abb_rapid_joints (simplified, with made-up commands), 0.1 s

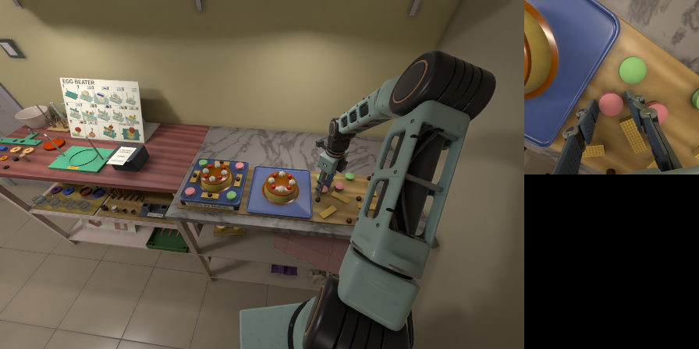R joints 35 47 22 95 -23 43 -38, 527 -180 38, -1 0 -100, 58 -81 -1, 48. Torso joints 378. Base. Camera 0 127 695, 69 -7 -72, -10 -99 0
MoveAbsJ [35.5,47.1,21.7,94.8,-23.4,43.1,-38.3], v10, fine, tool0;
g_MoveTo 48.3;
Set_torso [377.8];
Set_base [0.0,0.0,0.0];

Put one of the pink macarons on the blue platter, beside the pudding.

g_MoveTo 39.7;
Set_base [0.1,0.1,0.0];
